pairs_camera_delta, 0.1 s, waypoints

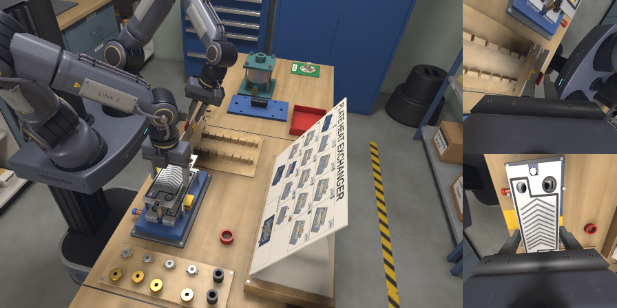R -164 63 855, -4 74 67, 97 20 -16, 79. L -119 -118 1018, -42 71 56, -90 -22 -39, 16. Base. Camera 756, 4 -74 -67

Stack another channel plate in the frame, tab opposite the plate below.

R: rotation rx=+0.0 ry=-0.1 rz=-0.1 grip=-10 | L: position x=-2 y=+0 z=+11 rotation rx=+0.2 ry=+16.0 rz=-0.8 | base forward=+1 left=+1 turn_left=-0.1
